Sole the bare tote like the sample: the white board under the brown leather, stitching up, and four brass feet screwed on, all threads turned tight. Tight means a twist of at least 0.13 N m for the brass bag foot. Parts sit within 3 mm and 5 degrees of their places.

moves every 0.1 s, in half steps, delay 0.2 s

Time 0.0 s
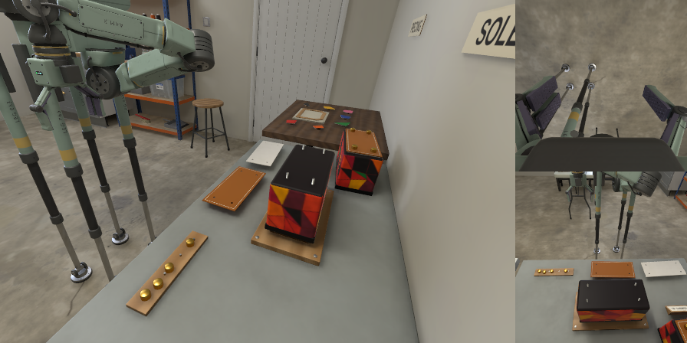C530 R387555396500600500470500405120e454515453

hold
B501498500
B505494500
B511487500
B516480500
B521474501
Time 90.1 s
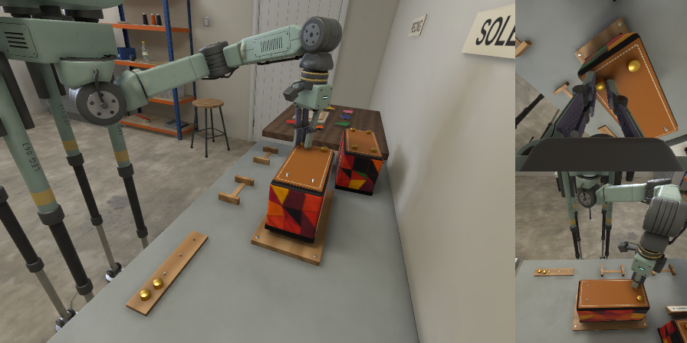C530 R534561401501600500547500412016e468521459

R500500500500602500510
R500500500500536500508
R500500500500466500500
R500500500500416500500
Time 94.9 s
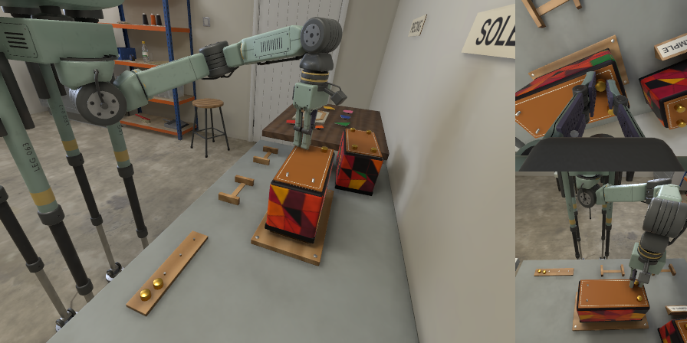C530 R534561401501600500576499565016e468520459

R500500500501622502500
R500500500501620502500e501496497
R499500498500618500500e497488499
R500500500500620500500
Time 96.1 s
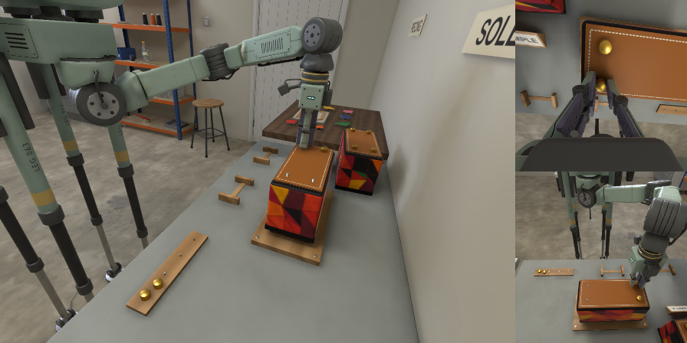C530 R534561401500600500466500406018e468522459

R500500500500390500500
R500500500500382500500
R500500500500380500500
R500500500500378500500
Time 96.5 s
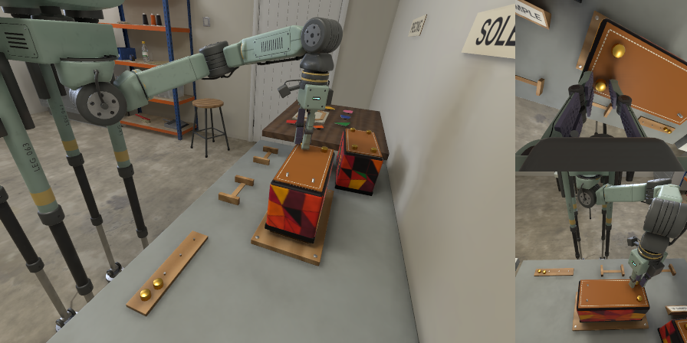C530 R534561401500600500526500403024e467518459

R501500502500380500500e491470496
R501500502500380500500
R501500502500380500500
R500500500500378500500
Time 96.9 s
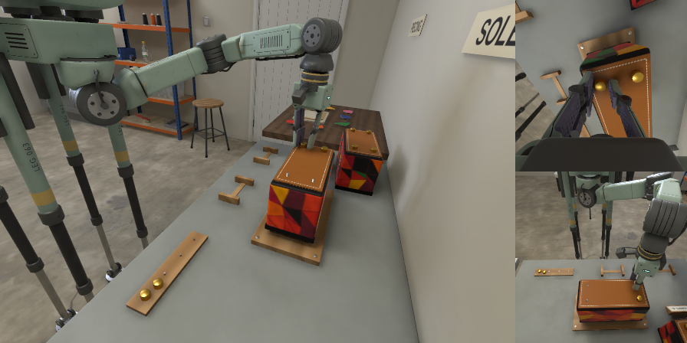C530 R534561401500600500587500450024e466514459

R500500500500380500500e497494499
R500500500500380500500
R500500500500380500500e498498501
R500498500500378500500e501504502
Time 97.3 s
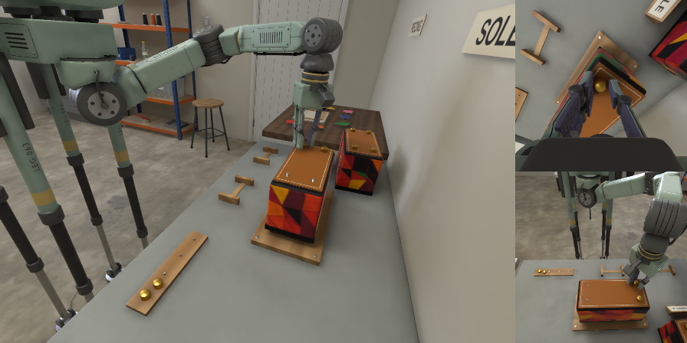C530 R534561401500600500589500546024e464510458

R500500500500378500500
R500502500500380500500e499504503
R498500501500380500500e501504502
R498500501500380500500e498498501
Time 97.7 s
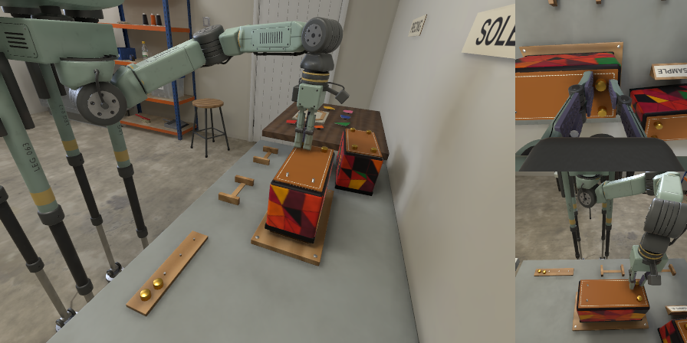C530 R534561401500600500519500598024e464510458

R500500500502378499500e500502500
R499500498500382500500
R499500498500380500500e500500500
R500498500500378500500e503504501
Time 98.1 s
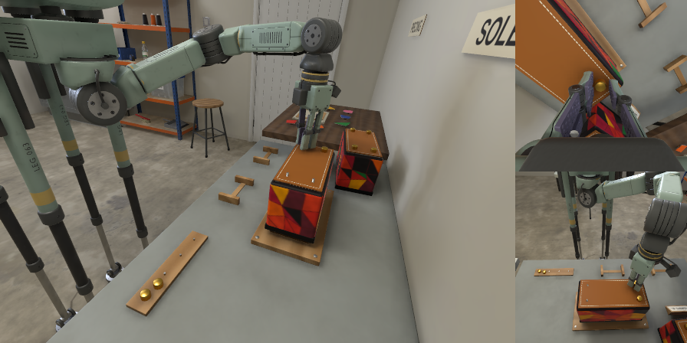C530 R534561401500600500444500583024e464510458

R499500498500380500500
R500500500500386500500
R500500500500394500500
R500500500500436500500
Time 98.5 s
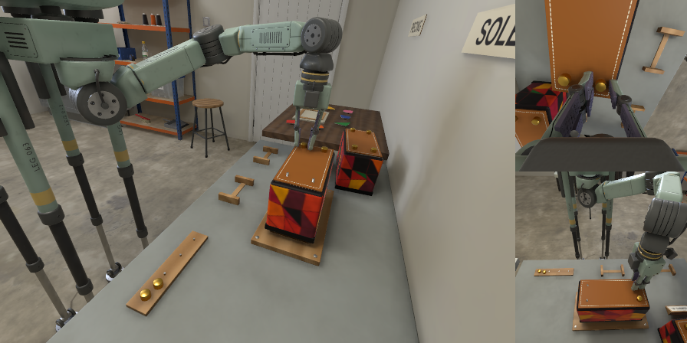C530 R534561401500600500400500509024e464509458

R500500500500476500500
R500500500
hold
R500500500500506500488
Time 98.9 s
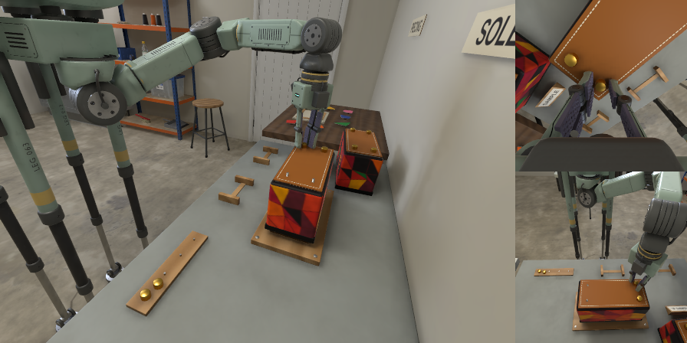C530 R534561401500600500409500459024e463505457

R500500500500530500500
R500500500500560500500
R500500500500588500500
R500500500500608500500
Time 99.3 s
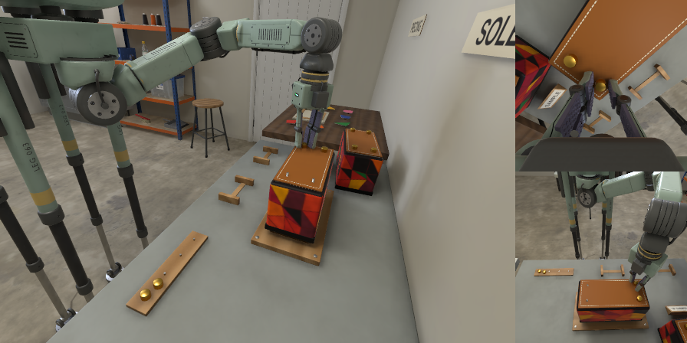C530 R534561401500600500404500474017e463507457

R500500500500618500500
R500500500500620500496
R500500500500620500500
R500500500500620500500e508532507
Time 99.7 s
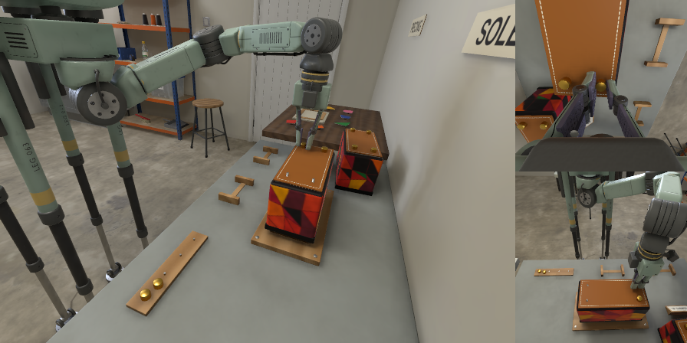C530 R534561401500600500414500552016e465512458

R500500500500622500500
R500500500500622500500
R500500500500620500500
R500500500500620500500
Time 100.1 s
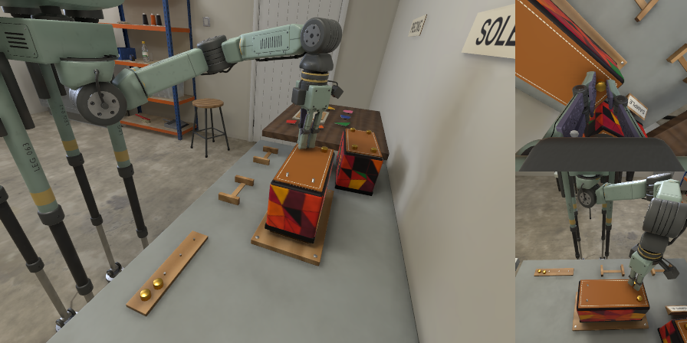C530 R534561401500600500476500597016e467517459

R500500500501620502500e503508498
R502500499501622502500e499496498
R502500499500620500500
R502500499500620500500
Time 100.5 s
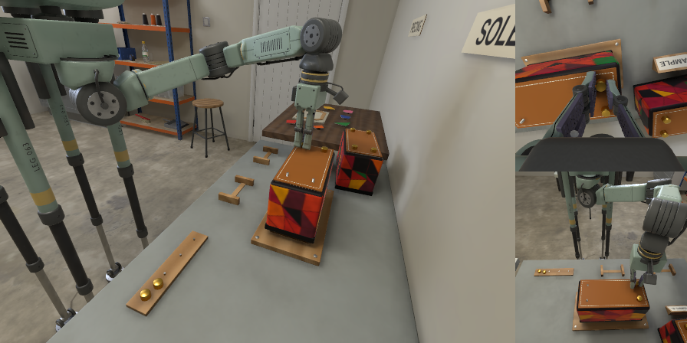C530 R534561401500600500569500572016e468520459

R502500499500620500500e497498502
R500500500500620500500e496488500
R500500500500618500500
R500500500500620500500
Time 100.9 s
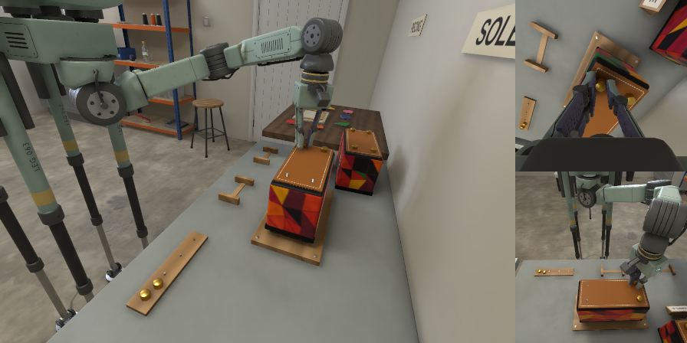C530 R534561401500600500600500502016e468520459

R500500500500620500500e499492498
R500500500500624500500
R500500500500620500500
R500500500500618500500
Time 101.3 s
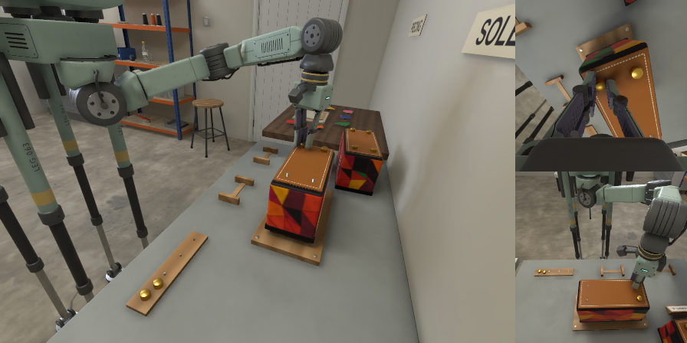C530 R534561401500600500564500423016e468520459

R500500500500616500500
R500500500500600500510
R500500500500538500508
R500500500500466500500e491472501
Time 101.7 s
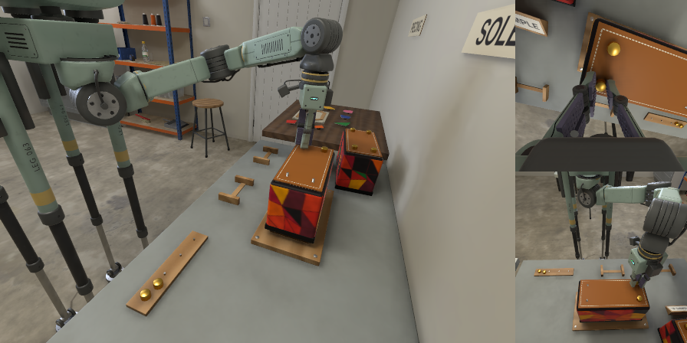C530 R534561401500600500482500402016e469523459

R500500500500416500500e486452499
R500498500500392500500
R500500500500382500500
R503500501500380500500
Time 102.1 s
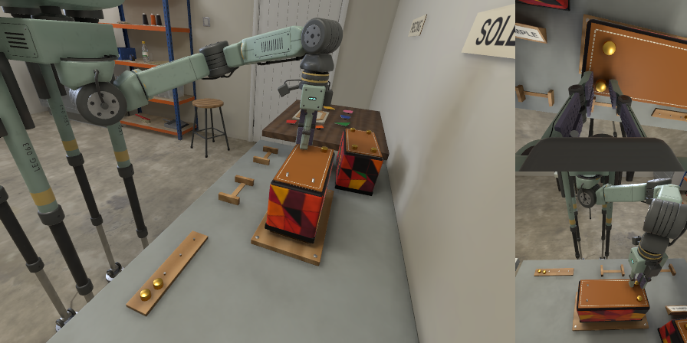C530 R534561401500600500492500400024e467519459

R500498500500382500500e494490501
R500500500499382498500
R501500502500380500500
R501500502500382500500
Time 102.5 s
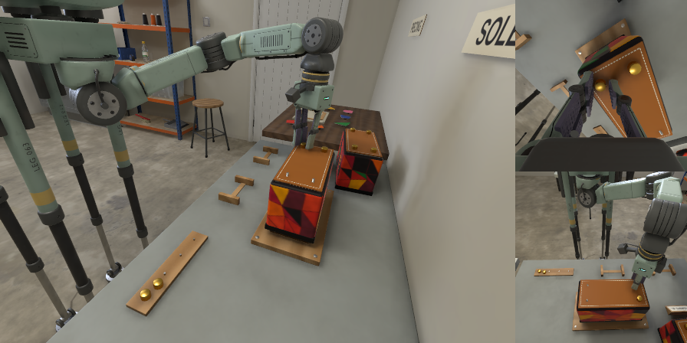C530 R534561401500600500579500438024e466514459

R500500500500380500500
R500500500500380500500e494484497
R500500500500382500500e501504502
R500500500500382500500e501506502
